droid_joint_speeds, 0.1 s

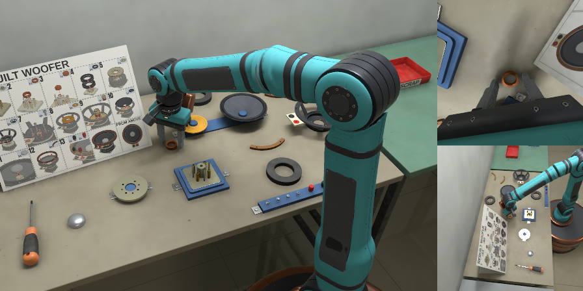R joints -33 4 113 0 63 69, 562 321 19, 0 0 -100, 60 80 0, 51. Camera -450 467 901, 72 -21 -66, -25 -97 3

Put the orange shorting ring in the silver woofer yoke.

[0.00, 0.00, 0.00, 0.00, 0.00, 0.00, 0.90]
